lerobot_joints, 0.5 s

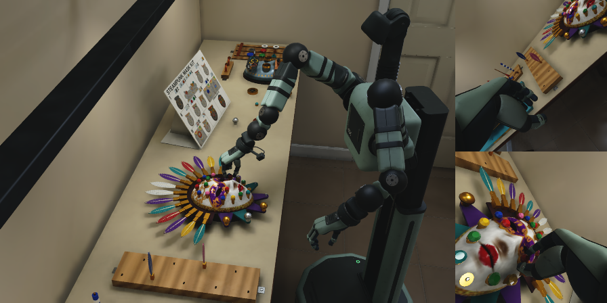R joints 130 -5 33 98 31 5 8, 560 -30 122, 1 1 -100, 100 4 1, 8, tips 12 25 105, 13 52 106, 6 38 54, -8 36 48. L joints 159 10 -70 123 -57 -18 -49, 353 439 240, 0 0 -100, -98 18 0, 27, tips 13 -20 104, 18 -58 105, 3 -59 105, -10 -59 102. Torso joints 771. Base. Camera 708 1356 1249, -8 -80 -59, -99 11 -1
{"right_j1.pos": 130.0, "right_j2.pos": -5.2, "right_j3.pos": 32.7, "right_j4.pos": 98.3, "right_j5.pos": 30.8, "right_j6.pos": 4.9, "right_j7.pos": 8.1, "right_grip.pos": 9, "right_thumb_x.pos": 12.4, "right_thumb_y.pos": 24.9, "right_thumb_z.pos": 105.0, "right_index_x.pos": 12.9, "right_index_y.pos": 52.4, "right_index_z.pos": 105.8, "right_middle_x.pos": 5.8, "right_middle_y.pos": 37.9, "right_middle_z.pos": 54.1, "right_ring_x.pos": -8.2, "right_ring_y.pos": 35.8, "right_ring_z.pos": 48.1, "left_j1.pos": 158.6, "left_j2.pos": 9.5, "left_j3.pos": -70.0, "left_j4.pos": 123.0, "left_j5.pos": -56.8, "left_j6.pos": -17.5, "left_j7.pos": -48.7, "left_grip.pos": 33, "left_thumb_x.pos": 12.6, "left_thumb_y.pos": -19.6, "left_thumb_z.pos": 104.3, "left_index_x.pos": 17.6, "left_index_y.pos": -58.4, "left_index_z.pos": 105.3, "left_middle_x.pos": 3.0, "left_middle_y.pos": -59.1, "left_middle_z.pos": 104.9, "left_ring_x.pos": -10.4, "left_ring_y.pos": -59.0, "left_ring_z.pos": 102.0, "t1.pos": 771.0, "forward.pos": 0.0, "left.pos": 0.0, "turn_left.pos": 0.0}

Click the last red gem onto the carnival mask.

{"right_j1.pos": 131.7, "right_j2.pos": -4.8, "right_j3.pos": 33.1, "right_j4.pos": 98.7, "right_j5.pos": 30.8, "right_j6.pos": 3.5, "right_j7.pos": 7.5, "right_grip.pos": 21, "right_thumb_x.pos": 12.3, "right_thumb_y.pos": 18.8, "right_thumb_z.pos": 105.0, "right_index_x.pos": 12.8, "right_index_y.pos": 60.0, "right_index_z.pos": 105.8, "right_middle_x.pos": 5.8, "right_middle_y.pos": 36.8, "right_middle_z.pos": 57.9, "right_ring_x.pos": -8.1, "right_ring_y.pos": 34.0, "right_ring_z.pos": 54.2, "left_j1.pos": 158.7, "left_j2.pos": 9.5, "left_j3.pos": -70.1, "left_j4.pos": 123.0, "left_j5.pos": -56.8, "left_j6.pos": -17.6, "left_j7.pos": -48.7, "left_grip.pos": 33, "left_thumb_x.pos": 12.6, "left_thumb_y.pos": -19.3, "left_thumb_z.pos": 104.3, "left_index_x.pos": 17.6, "left_index_y.pos": -58.9, "left_index_z.pos": 105.3, "left_middle_x.pos": 3.0, "left_middle_y.pos": -59.2, "left_middle_z.pos": 104.8, "left_ring_x.pos": -10.3, "left_ring_y.pos": -59.1, "left_ring_z.pos": 102.6, "t1.pos": 771.0, "forward.pos": -0.1, "left.pos": -0.1, "turn_left.pos": 0.0}
